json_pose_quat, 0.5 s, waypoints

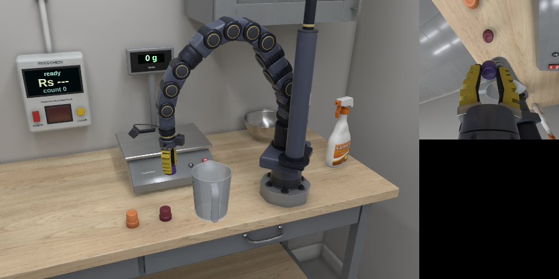R 271 284 186, -2 -3 -100, 23 -97 3, 25. Camera -246 1134 721, 38 -82 -42, -91 -42 1
{"arm": {"position": [0.271, 0.284, 0.186], "rotation": [0.015, 0.993, 0.118, -0.014], "gripper": 0.025}}

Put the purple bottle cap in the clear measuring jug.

{"arm": {"position": [0.179, 0.203, 0.190], "rotation": [0.029, 0.996, 0.080, -0.028], "gripper": 0.016}}
